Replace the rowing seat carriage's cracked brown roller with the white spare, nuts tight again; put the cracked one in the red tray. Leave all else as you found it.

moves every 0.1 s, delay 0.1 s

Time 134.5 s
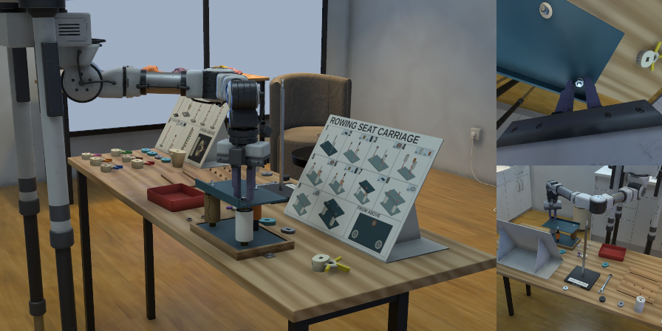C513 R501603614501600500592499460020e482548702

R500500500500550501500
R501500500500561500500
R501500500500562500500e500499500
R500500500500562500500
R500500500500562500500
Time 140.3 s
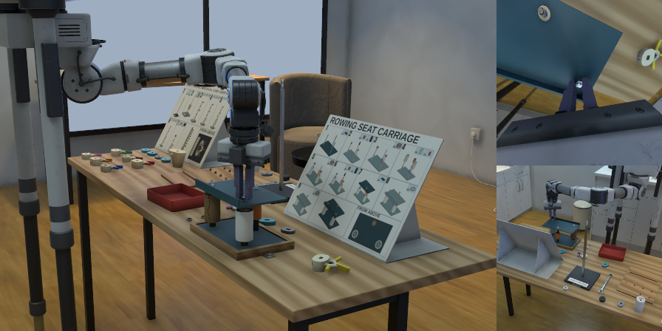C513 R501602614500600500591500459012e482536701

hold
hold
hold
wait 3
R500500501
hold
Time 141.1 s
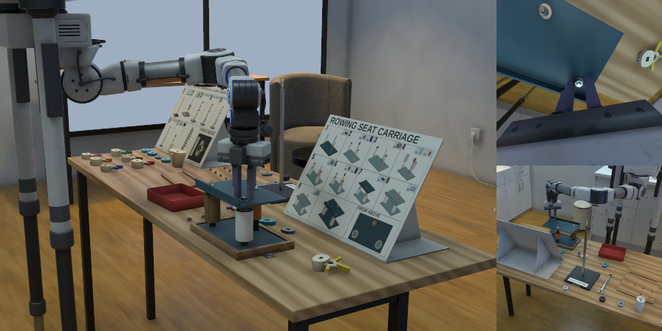C513 R501602614500600500591500460020e482536701

hold
hold
R499500500500524500500
R500500500500549500500
R500500500500561500500
R500500500500562500500
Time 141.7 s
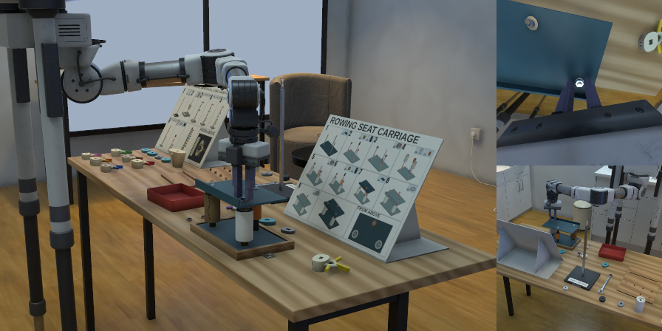C513 R501602614500600500573500432020e482536702

R500501500500562501500
R500501500500562501500
R500500500500562501500
R500500500500562500500
R500500500500562500500
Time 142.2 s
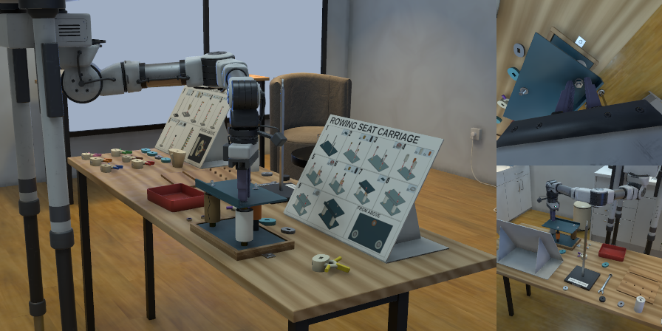C513 R501602614500600500470500405020e482538702

R500500500500562500500e500505502
R500500500500562501500
R500500500500562501500
R500500499500562500500
R500500500500562500500
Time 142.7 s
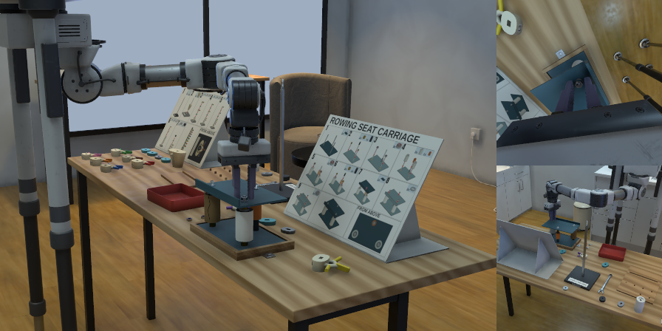C513 R501602614500600500401500486020e482540702

R500500500500562501500
R500500500500562501500
R500500500500562500500
R500500500500562500500e500504501
R500500500500561500500
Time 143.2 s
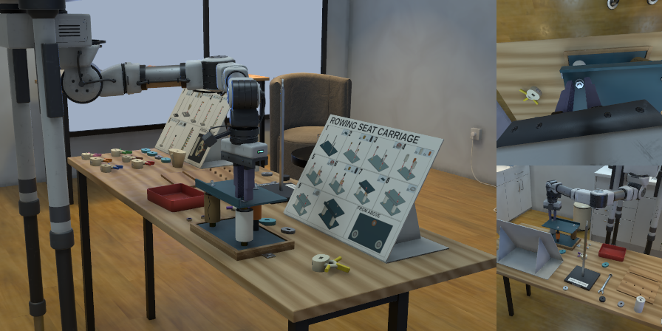C513 R501602614501600500445501584020e482540702

R500500500500561500500
R500500500501562500500
R500500500501561500500
R500500500500553500500
R500500500500542501489
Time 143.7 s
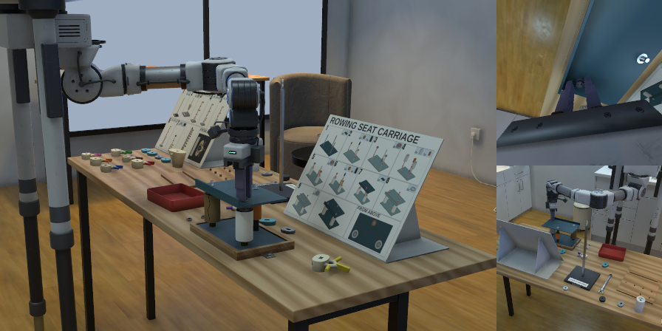C513 R501602614501600500559500581020e482542702

R500500500500525500500
hold
hold
R499500499500500500500
R499500499500500500496
hold
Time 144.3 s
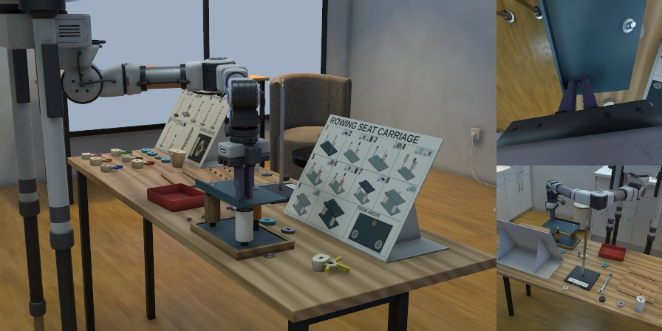C513 R501602614501600500580499559012e482542702

hold
R499500499500475500500e500504501
R499500499500450500500
R499499499500439500500
R499499499499438500500
R499500499499437500500
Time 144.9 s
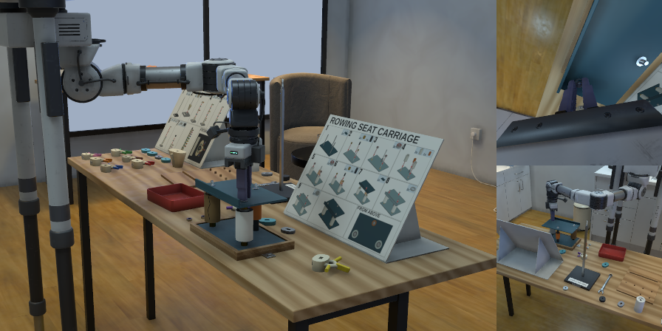C513 R501602614501600500526499597012e482542702

R499500499499437500500
R499500499500438500500
R499500499499438500500
R499500499499437500500
R499500500499437500500
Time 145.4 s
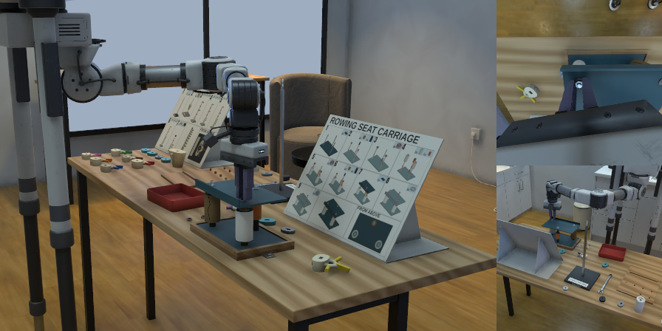C513 R501602614501600500424501565012e482541702

R499500500500438500500
R499500500500438500500
R499500499500437500500
R499500499500437500500e500499499
R499500499500438500500
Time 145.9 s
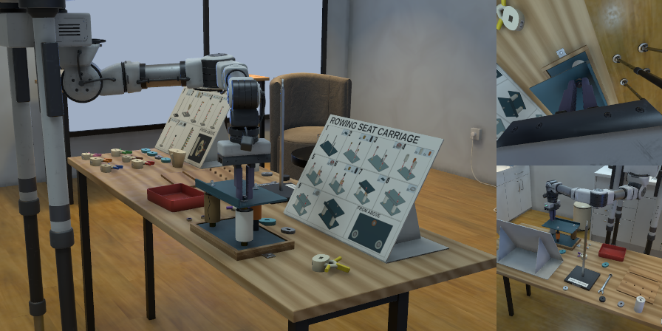C513 R501602614500600500414500449012e482539702

R499500500500438500500
R499500500500438499500
R499500500500438499500
R499500500500437500500
R499500500500437500500e500500500
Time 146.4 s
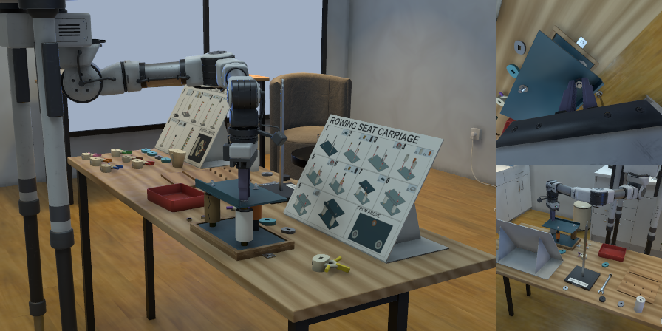C513 R501602614501600500508500400012e482537702

R499500499500438500500
R499500499500440500500
R499500500500447500500
R499500500499457500510
R499500500500475500508
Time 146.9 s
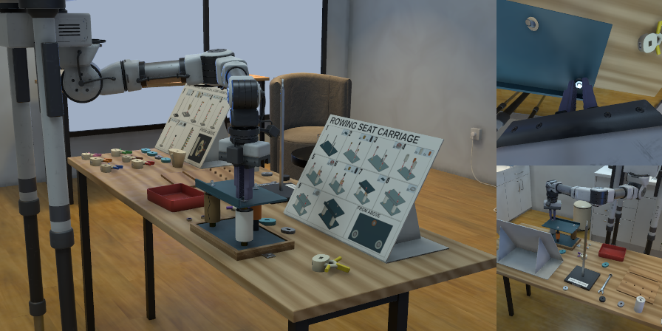C513 R501602614500600500585500447012e482536702

R499500500500491500500
hold
hold
hold
hold
hold
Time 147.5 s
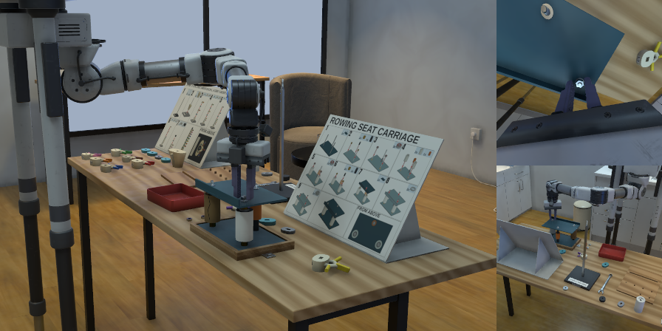C513 R501602614500600500592499460020e482536702

hold
hold
R501499499
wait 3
R500500500500525500500
R500500500500550500500
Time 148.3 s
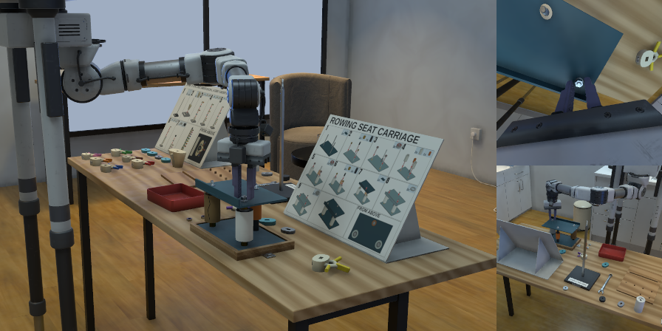C513 R501602614500600500592499460020e482536702

R500500500500561500500
R500500500500561500500
R500500500500562501500
R500501500500562501500
R500501500500562500500e500506501
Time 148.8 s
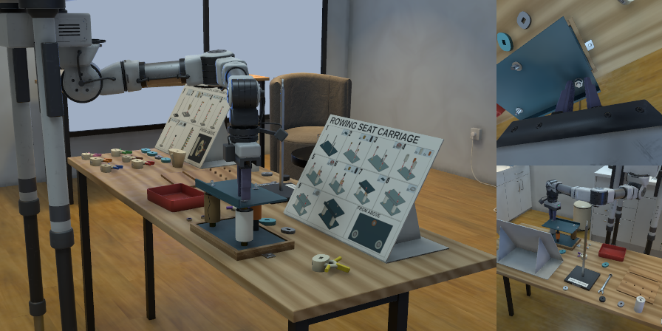C513 R501602614500600500514500401020e482537702

R500500500500562500500
R500499500500562500500
R500499500500562500500
R500500500500562500500
R500500500500562500500
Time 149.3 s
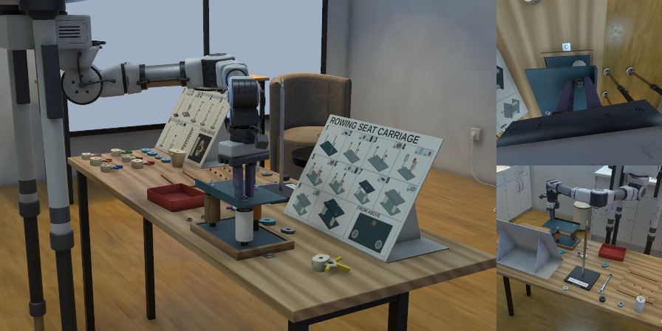C513 R501602614501600500411500454020e482539702

R500500500500562500500
R500501500501562500500
R500500500501561501500
R500500500500561501500
R500500500500562501500
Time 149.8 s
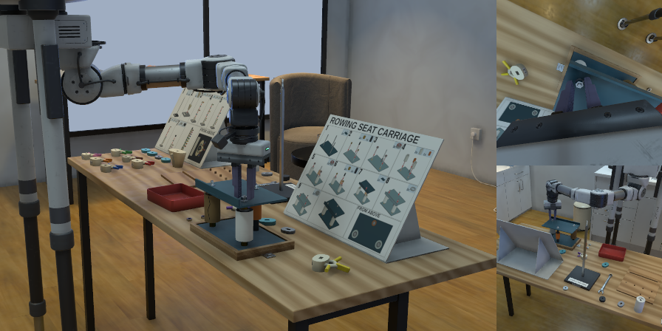C513 R501602614501600500414501551020e482540702

R500500500500562500500
R500500499500562500500
R500500500500562500500
R500500500500562500500e500504501
R500500500500561500500
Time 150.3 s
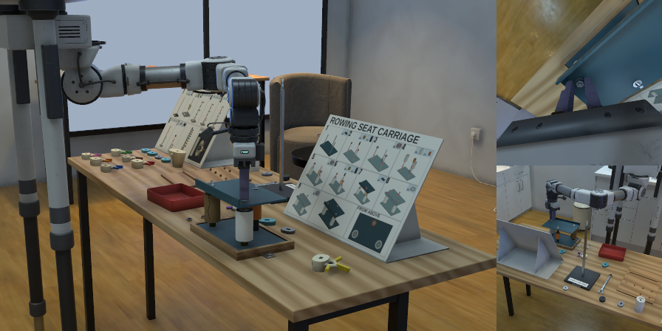C513 R501602614501600499509501600020e482541702

R500500500501553500500
R500500500501542500489
R500500500500525500500
hold
hold
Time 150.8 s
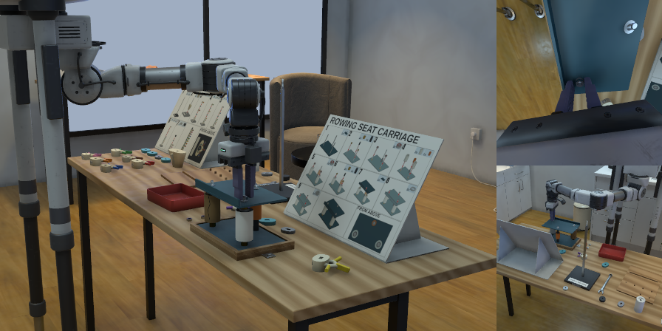C513 R501602614501600500580500560020e482542702

hold
hold
R499500500500500500496
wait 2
R499500499500475501500
R499500499500450500500
R499500499500439500500
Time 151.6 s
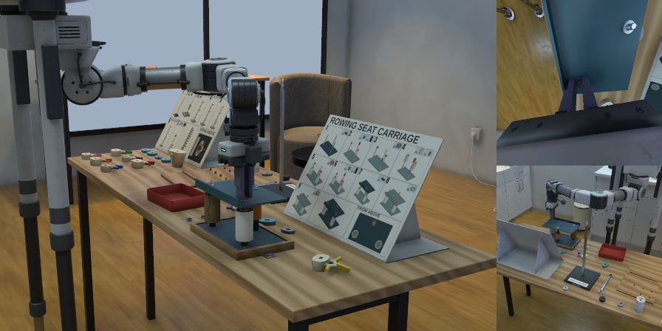C513 R501602614501600500572500569012e482542702

R499500499499438500500
R499500499499437500500
R499500499499437500500
R499500499500438500500
R499500499499438500500
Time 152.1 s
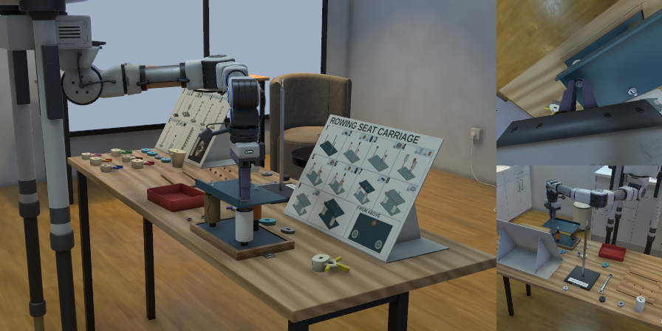C513 R501602614501600500470500595012e482540702

R499500499499437500500
R499500498499437500500
R499500498500437500500e500500499
R499500498500437500500
R500500498499438499500
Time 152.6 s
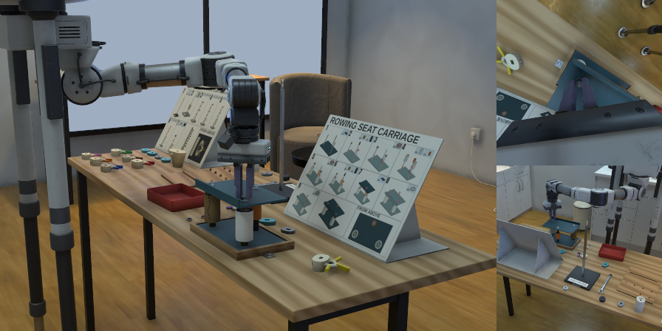C513 R501602614500600500401500514012e482538702

R500500498499438499500
R500500499499437499500
R500500499499437500500
R500500499500437500500
R500500499500437499500
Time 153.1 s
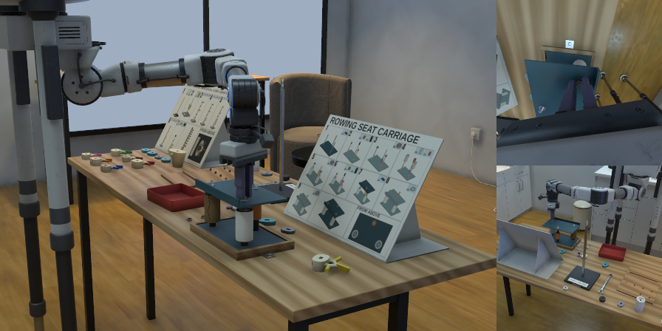C513 R501601614500600500444500417012e482536702

R500500499500438499500
R500500499500438499500
R500500499500438500500
R500500499500439500500e500498499
R500500500500447499500
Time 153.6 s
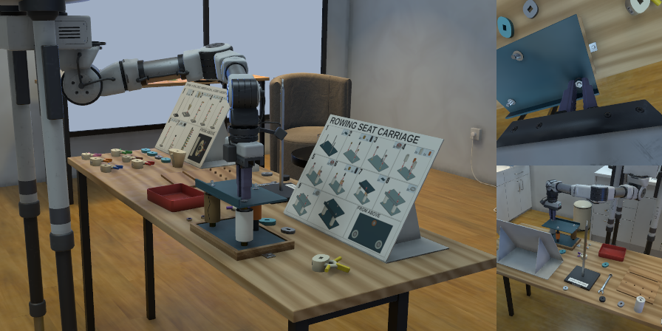C513 R501601614500600500551500414012e481532701

R500500500500457499510
R500500500500475500508
hold
hold
R500500500500500500500
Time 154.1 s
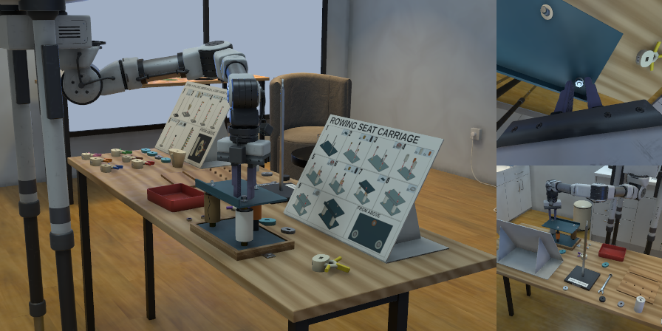C513 R501601614500600500592500460022e481531701

hold
hold
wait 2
R500500500500525500500
R500500500500550500500
R500500500500561500500
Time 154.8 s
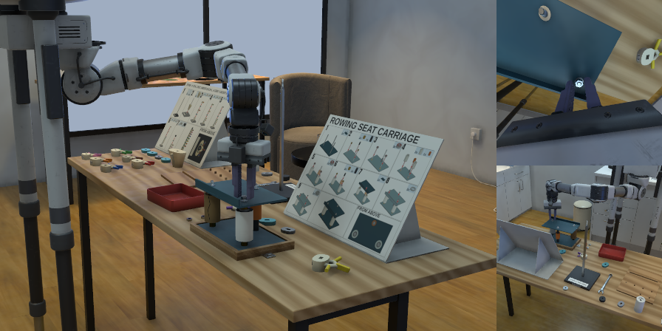C513 R501601614500600500580500440020e481532701

R500500500500561501500
R500500500500562501500
R500500500500562501500
R500500500500562500500
R500500500500562500500
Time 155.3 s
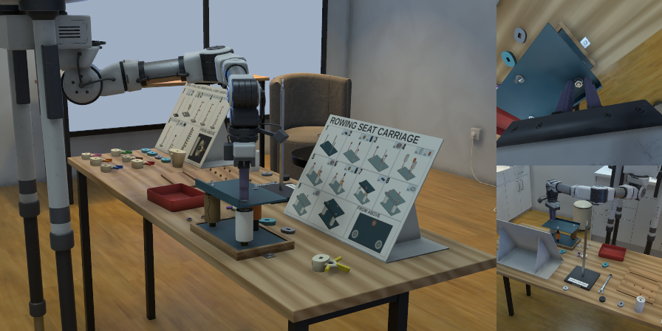C513 R501601614500600500492500400020e482534701

R500500500500562500500
R500500500500562501500
R500500500500562501500
R500500500500562501500
R500500500500562500500
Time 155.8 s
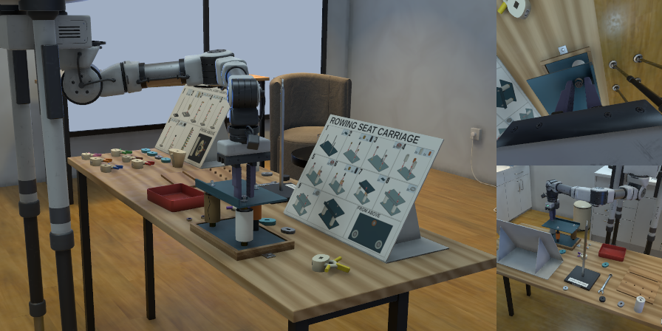C513 R501601614500600500406500465020e482537702

R500500500500562500500e501509500
R500500500500562501500
R500501500500562501500
R500501500500562500500
R500500500500562500500
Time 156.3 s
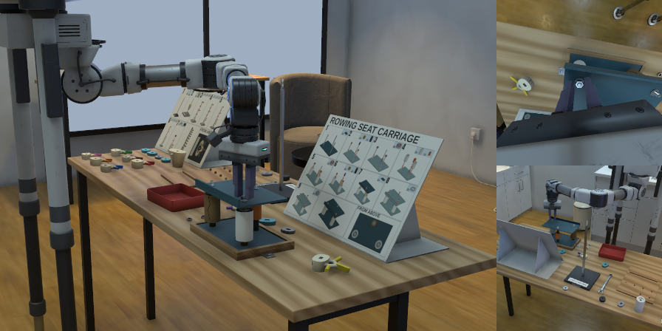C513 R501602614500600500436500577020e482540702

R500500500500561500500
R500500500500561500500
R500500500500562500500
R500500500501561500500
R500500500501553500500e500504499
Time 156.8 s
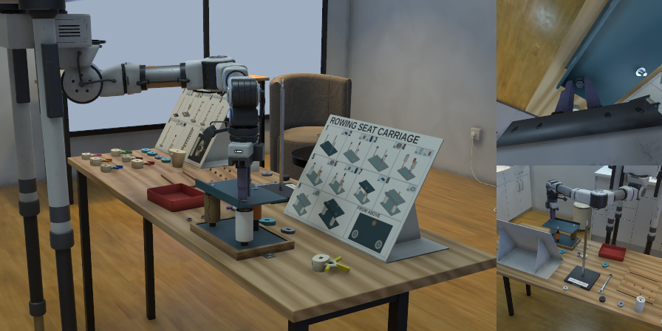C513 R501602614501600499531501595020e482541702

R500500499500543500489
R500499500500525501500
hold
R500500500500501500500
hold
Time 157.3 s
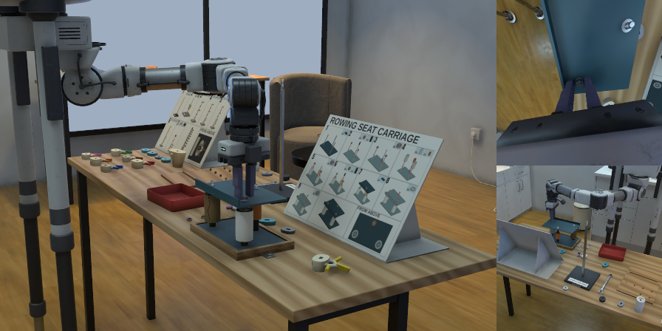C513 R501601614500600500580500559013e482542702

hold
hold
R500501499500500500496
hold
hold
R500501499500475500490
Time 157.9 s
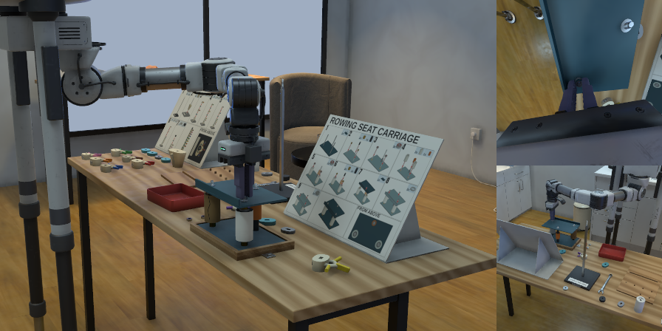C513 R501601614500600500581500559012e482542702

R500501499500450500500
R500501499500439500500
R499501499500438499500
R499501499499437499500
R499501499499437500500
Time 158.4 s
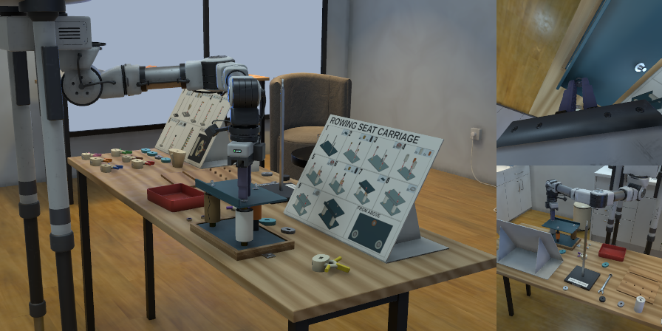C513 R501601614500600500515500599012e482540702

R500501499499437500500e500500501
R500500499500438500500
R499500499500438500500
R499500499499437499500
R500500499499437499500
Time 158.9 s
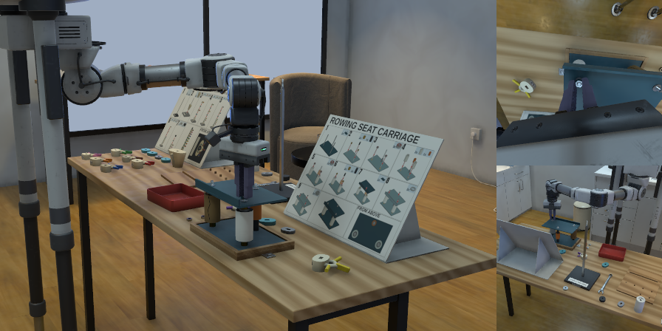C513 R501601614500600500412500547012e482538702

R500499499499437500500
R500499499500438500500
R500499499500438500500e500498499
R500499499500438499500
R500499499500438499500
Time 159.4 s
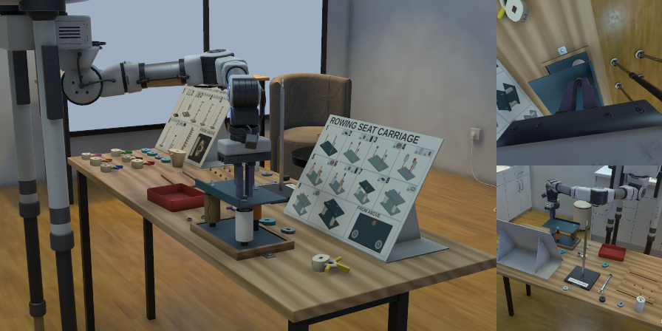C513 R501601614500600500414500450012e482537702

R500499499500441499500
R500499499499447499500
R500499499499467499500
R500500499500488500500
hold
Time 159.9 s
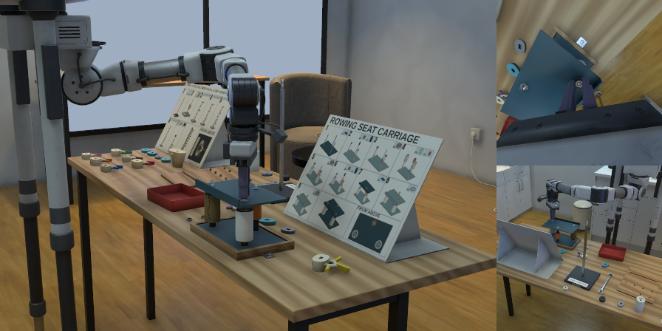C513 R501601614501600500489500401012e482534702

hold
R500490501
R499481504
R496482516
R492490530500500500500
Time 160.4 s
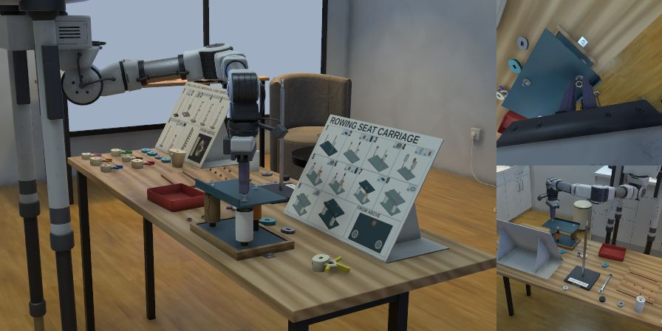C513 R500596615501600500491500400012e481531704

R489496543
R487498550
R486500553e483500552
R486500554
R485501554
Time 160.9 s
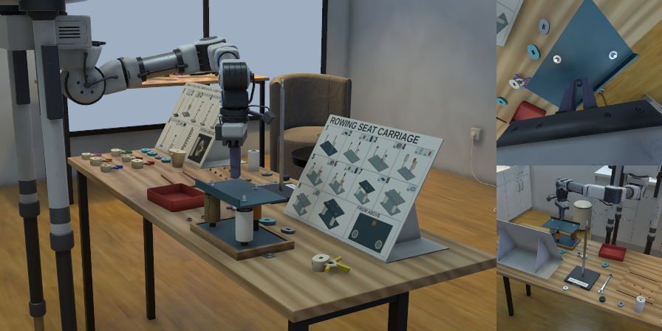C513 R495594636501600499491500400012e475529724

R485500554
R485500554
R486501553500500501500
R486506552
R487514549
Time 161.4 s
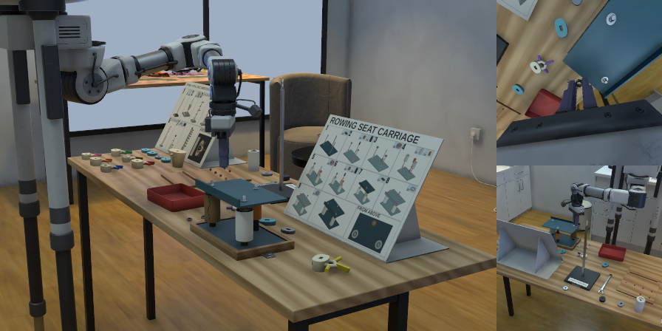C513 R487595665501600499491500400012e459529750

R489528540e470517530
R492541528
R496549515
R499552506
R500550500
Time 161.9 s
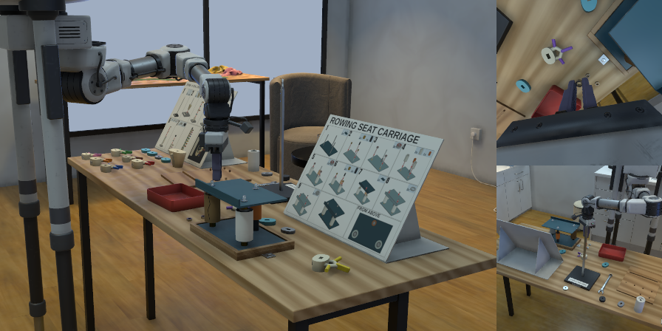C513 R482614683500600500491500400012e447540764

R500545499
R500533500
R500522500
R500514499
R500511500
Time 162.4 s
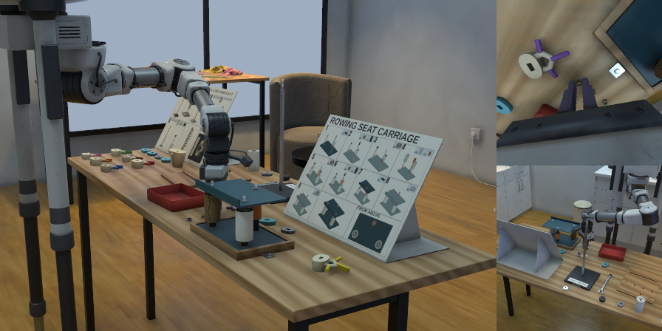C513 R482633684500600500491500400012e449549763

R500506500
hold
hold
R500501500
hold
hold
hold
R500500500
hold
hold
hold
R500500500500500500510
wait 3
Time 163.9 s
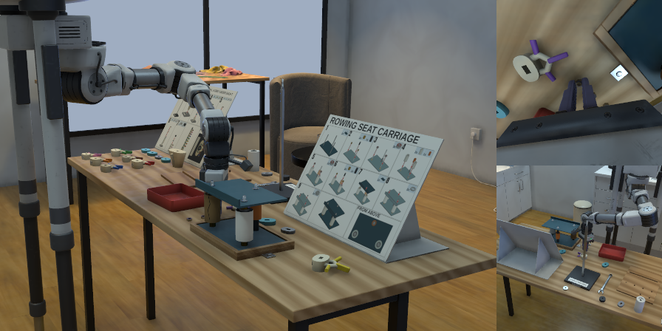C513 R482634683500600500491500400012e449549763

hold
hold
R500498500
R500488500
R500476501
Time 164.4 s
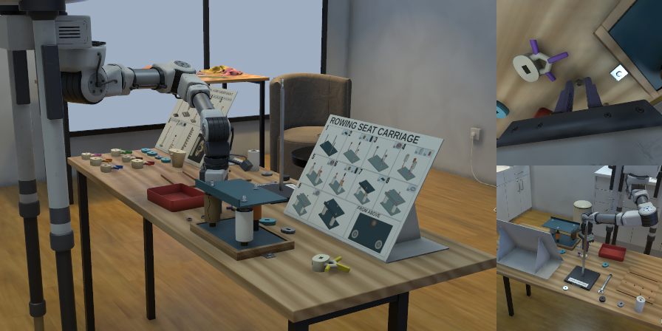C513 R482633683500600500491500400022e449549763

R500462501
R500452501
R500447499
R500448495500501500500
R500453485500506500500
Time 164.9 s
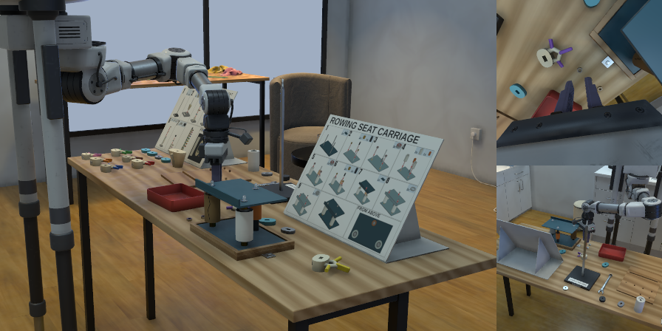C513 R482613683501600500491500400022e446537764

R501460473500512501500
R502473460500520501500
R503485452500526500500
R503494448500528500500
R502499447500527500500
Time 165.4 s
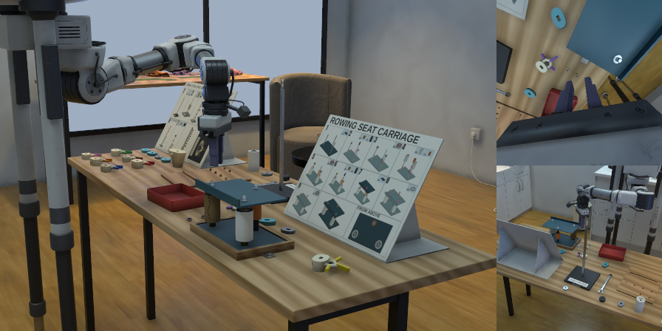C513 R483595664501600500460500408022e461529749

R501501446500526500500e534506454
R502501447500526500500e531509451
R502501448500525500500e526507453
R502501452500523500503
R501500463499518500500
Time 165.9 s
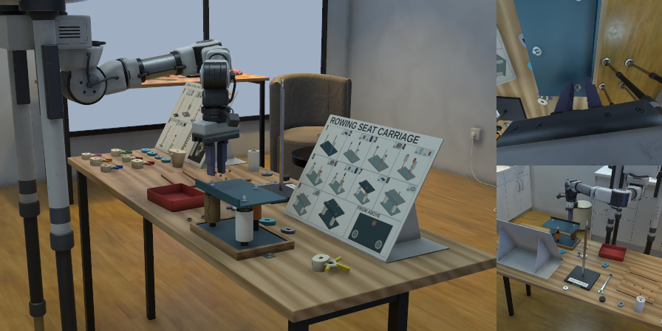C513 R484595639500600500425500433022e474531728

R501500475499512500500
R501500488499506499500
hold
R500500500500500500500
hold
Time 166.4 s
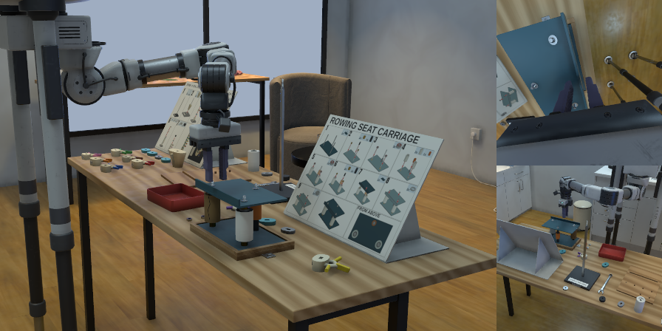C513 R484595627501600500414500450025e478532717

hold
hold
hold
R500507500
R500514500500501500500
R500515500
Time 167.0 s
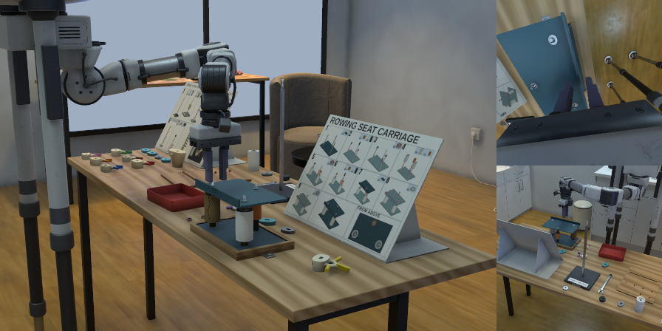C513 R484596627500600500414500449025e478533717

R500512500
R499511500
R500511500
R500507500
hold
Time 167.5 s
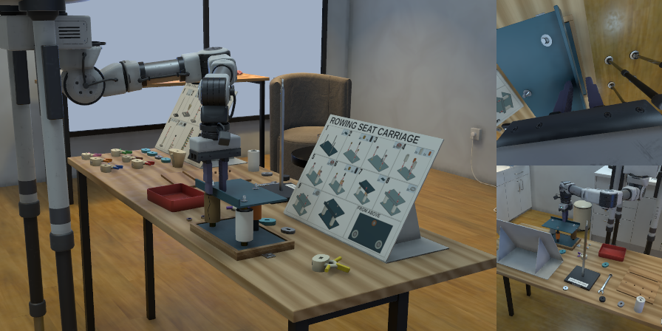C513 R484603628500600500413500450025e479536717

hold
R500499500500500500475
hold
R500500500
hold
hold
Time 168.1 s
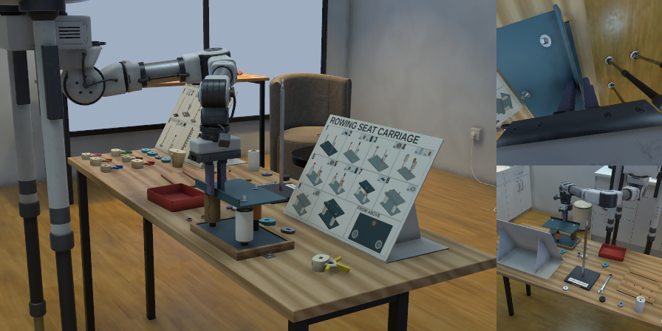C513 R484603628501600500413500450005e479536717

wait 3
R500499500500500499500
R500496500
R500492500501500499500
R500488500
R500486500
